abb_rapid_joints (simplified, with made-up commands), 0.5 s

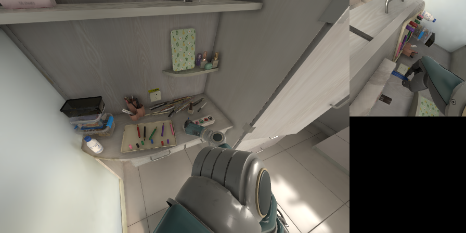R joints -37 8 49 114 98 -35 -152, 313 -496 88, 69 -68 -24, 70 71 -3, 2, tips 15 34 125, 16 58 126, 7 45 62, -10 43 56, -22 42 51. Torso joints 685. Base. Head -53 47. Camera 97 -67 656, 41 -54 -74, -80 -60 0
MoveAbsJ [-37.4,8.0,49.0,113.7,98.3,-34.6,-152.2], v10, fine, tool0;
g_MoveTo 2.4;
Set_thumb [15.5,34.0,125.0];
Set_index [15.9,57.8,125.9];
Set_middle [6.6,45.0,62.4];
Set_ring [-10.1,42.7,56.0];
Set_little [-22.0,42.1,51.0];
Set_torso [685.2];
Set_base [0.0,0.0,0.0];
Set_head [-52.9,47.2];

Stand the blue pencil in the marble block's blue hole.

MoveAbsJ [-37.8,7.7,48.9,114.3,98.0,-34.5,-151.9], v10, fine, tool0;
g_MoveTo 12.4;
Set_thumb [15.4,27.2,124.8];
Set_index [15.0,65.6,125.6];
Set_middle [6.6,44.0,66.5];
Set_ring [-10.1,41.7,60.0];
Set_little [-22.0,41.1,54.0];
